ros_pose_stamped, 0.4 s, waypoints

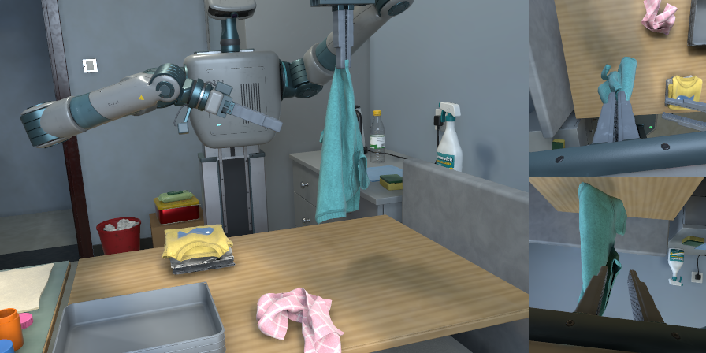R 568 14 334, 7 90 -42, -100 8 1, 35. L 649 154 467, 0 0 -100, 14 -99 0, 3. Base. Camera 1679 -246 478, -95 20 -23, 21 98 -5
right_pose: {position: {x: 0.5679, y: 0.0136, z: 0.3344}, orientation: {x: -0.570, y: 0.622, z: 0.365, w: 0.394}}
right_gripper: {position: 0.0349}
left_pose: {position: {x: 0.6492, y: 0.1545, z: 0.4668}, orientation: {x: 0.998, y: 0.070, z: -0.002, w: 0.001}}
left_gripper: {position: 0.0026}
base: {forward: 0.0000, left: 0.0000, turn_left: 0.000}

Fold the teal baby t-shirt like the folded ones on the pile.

right_pose: {position: {x: 0.5727, y: 0.0469, z: 0.3300}, orientation: {x: -0.580, y: 0.608, z: 0.375, w: 0.391}}
right_gripper: {position: 0.0371}
left_pose: {position: {x: 0.6492, y: 0.1546, z: 0.4669}, orientation: {x: 0.998, y: 0.069, z: -0.002, w: 0.001}}
left_gripper: {position: 0.0023}
base: {forward: 0.0000, left: 0.0002, turn_left: 0.000}
